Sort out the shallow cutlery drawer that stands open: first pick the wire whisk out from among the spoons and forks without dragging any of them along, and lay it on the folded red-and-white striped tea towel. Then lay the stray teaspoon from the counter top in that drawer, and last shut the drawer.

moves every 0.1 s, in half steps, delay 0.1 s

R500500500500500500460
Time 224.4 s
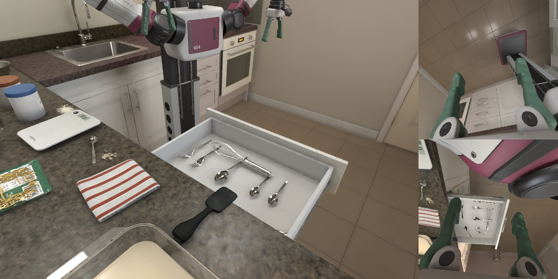C534 R457545487500600500576500565100e400509483 L577566559500600500424500435100e574501618

R508510492504510496460
R520528480508526492460
R534546466514542488500
R546562454518556484460
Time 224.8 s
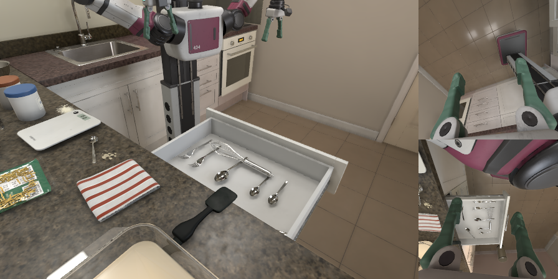C534 R460549484504600504584494554093e401512478 L577566559500600500424500435100e574501618

R555570449520562482460
R559570449520564484465e519596442
R562568451520564484500e533612444
R566566453518564484500e543624448
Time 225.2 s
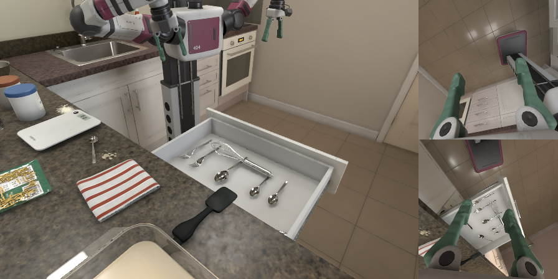C534 R472565473521597514597478508058e405532462 L577566558500600500424500435100e574501618

R572566453518566484500
R572568451520564486500
R572566451520562486500
R572566451518564488500
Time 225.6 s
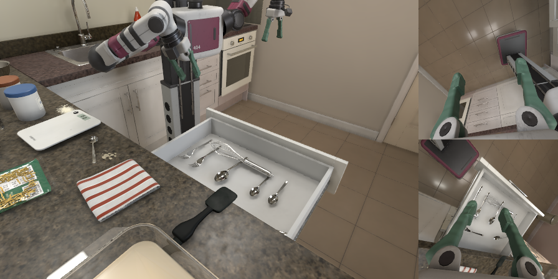C534 R489581462540590515583471453045e417564453 L577566559500600500424500435100e574501618

R575564451518564488500
R574564453518564488500
R574564451518564488500
R574564451518562488500
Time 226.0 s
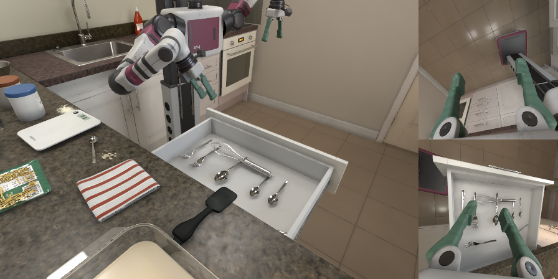C534 R505596451553585506548476416045e429584456 L577566559500600500424500435100e574501618

R574564451520562488500
R572564451520564488500
R570564453518564488500
R570566453518564488500
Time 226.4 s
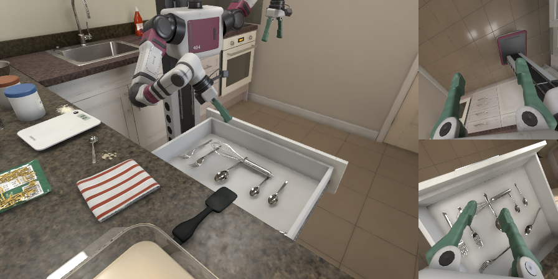C534 R522610441560580493502489401045e442598463 L577566559500600500424500435100e574501618

R570566453520566488500
R568568455520566488500
R562570459518562488500
R552568463516556490500
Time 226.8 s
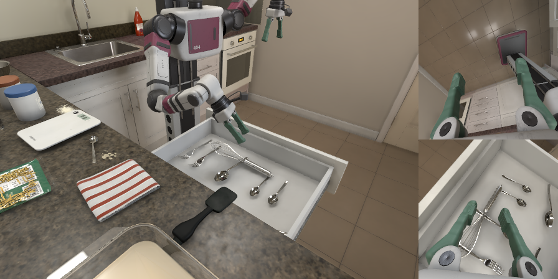C534 R536626431559577477456507411045e456606472 L577566559500600500424500435100e574501618

R536562474510544492500
R518554486506526496500
R504540494502512498500
hold
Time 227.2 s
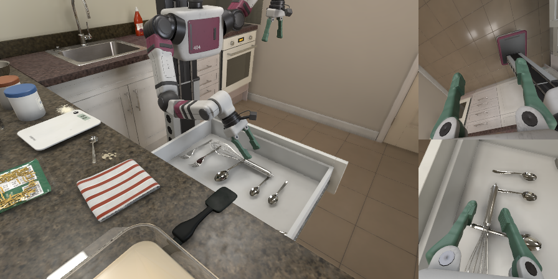C534 R542637428556577469438514423045e461608476 L578566559500600500424500435100e574501618

hold
R500498500
R500500500
R500508498
R496524494
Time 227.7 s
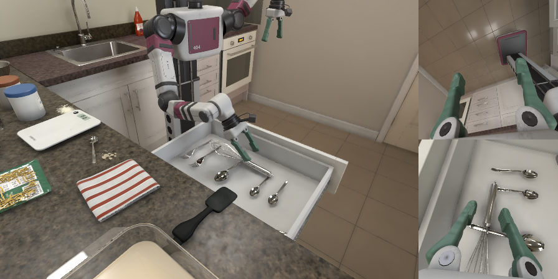C534 R542638428556577468437514423045e461609477 L577566559500600500424500435100e574501618

R494536492
R496538494
R498534498
R498526500
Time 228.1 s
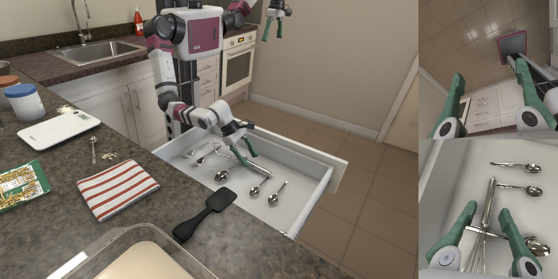C534 R541646427556577469437514423045e461610478 L577566559500600500424500435100e574501618

R498516500500500500460
R500510500500500500460
R500506500500500500460
hold
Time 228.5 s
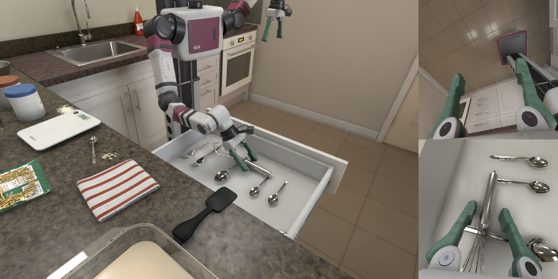C534 R541649426556577469437514423045e461610479 L577566559500600500424500435100e574501618

hold
R500500502500500500460
hold
hold
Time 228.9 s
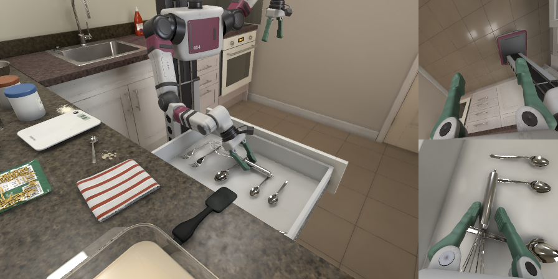C534 R541650427556577469437514423020e461610479 L577566559500600500424500435100e574501618

hold
R500484500
R500470500
R500456498
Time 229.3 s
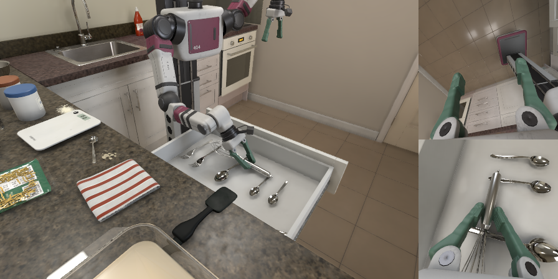C534 R541647427556577469437514423019e461610478 L577566559500600500424500435100e574501618

R500446500
R500442500
R500446500
R500466500
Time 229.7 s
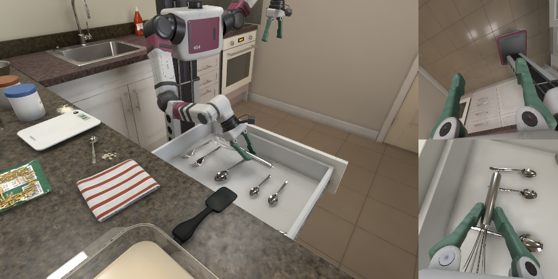C534 R541638427556577469437514423019e461608476 L577566559500600500424500435100e574501618

R500488500
hold
hold
R480486488500504500500
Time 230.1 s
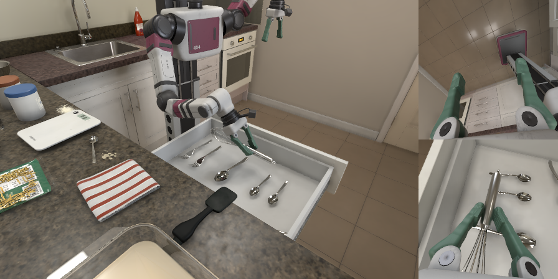C534 R541633427556577469437514423019e461607474 L577566559500600500424500435100e574501618

R460472474500508502500
R440462461500512502500
R428454453500516502500
R422450451500518504500
